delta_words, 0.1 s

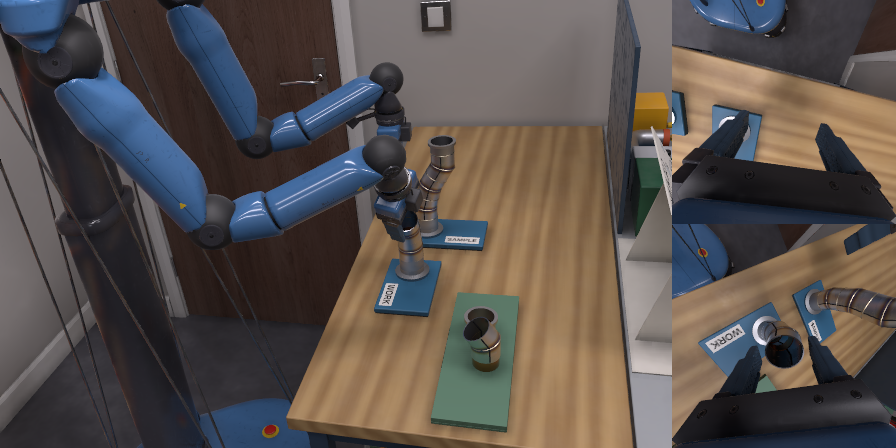R 51 713 1202, 14 86 48, 48 -49 73, 66. L 49 751 1507, 0 100 0, 22 0 97, 94. Base. Camera 873, -6 51 86, 99 12 0

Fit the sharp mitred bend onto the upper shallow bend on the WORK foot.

R right 5 up 9 near 34 tipnear 2 tipleft 1 L right 0
